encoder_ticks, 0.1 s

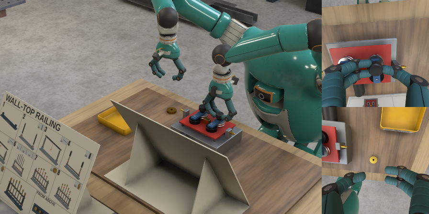R joints 150 80 -100 109 121 -91 129, 455 -212 159, -2 1 -100, 30 -95 -2, 38, tips 0 -28 130, 12 27 131, -12 27 131. L joints 166 46 -123 106 -44 64 156, 439 36 106, -1 1 -100, -2 100 1, 18, tips 0 20 129, 12 -15 130, -12 -14 130. Torso joints 361. Base. Camera 1591 1067 1082, -56 -65 -52, -76 65 1
3760,2957,910,3289,3420,1013,3520,38,0,-28,130,12,27,131,-12,27,131,3937,2572,654,3249,1551,2775,3827,18,0,20,129,12,-15,130,-12,-14,130,361,0,0,2048

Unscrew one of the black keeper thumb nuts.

3760,2957,910,3290,3420,1014,3521,38,0,-28,130,12,27,131,-12,27,131,3922,2583,679,3256,1530,2786,3809,4,0,19,129,12,-14,130,-12,-13,130,361,0,0,2048
